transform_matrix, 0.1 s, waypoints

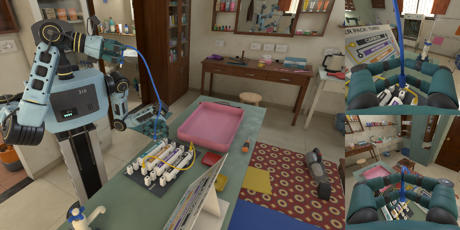R 408 140 613, 39 87 -30, 91 -41 1, 2, tips 19 -9 110, 19 9 108, -19 12 108, -19 -12 108. L 417 220 238, 71 -69 -16, -69 -72 7, 3, tips 19 9 109, 19 -10 109, -19 -12 109, -19 12 109. Base. Camera 1044 -182 764, -68 55 -49, 64 77 -1
right matrix: 0.120 0.913 0.391 0.408 0.279 -0.409 0.869 0.140 0.953 0.005 -0.303 0.613; gripper: 0.002; thumb: 0.019 -0.009 0.110; index: 0.019 0.009 0.108; middle: -0.019 0.012 0.108; ring: -0.019 -0.012 0.108
left matrix: 0.157 -0.689 0.708 0.417 -0.061 -0.722 -0.689 0.220 0.986 0.065 -0.156 0.238; gripper: 0.003; thumb: 0.019 0.009 0.109; index: 0.019 -0.010 0.109; middle: -0.019 -0.012 0.109; ring: -0.019 0.012 0.109
base: 0.000 0.000 0.000

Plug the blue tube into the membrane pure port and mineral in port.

right matrix: 0.114 0.939 0.326 0.410 0.316 -0.345 0.884 0.133 0.942 0.002 -0.336 0.606; gripper: 0.000; thumb: 0.019 -0.002 0.105; index: 0.019 0.000 0.102; middle: -0.019 0.003 0.103; ring: -0.019 -0.004 0.103
left matrix: 0.151 -0.680 0.718 0.418 -0.060 -0.731 -0.680 0.221 0.987 0.059 -0.151 0.261; gripper: 0.000; thumb: 0.019 0.002 0.104; index: 0.019 0.000 0.103; middle: -0.019 -0.003 0.103; ring: -0.019 0.003 0.103
base: 0.000 -0.001 -0.001
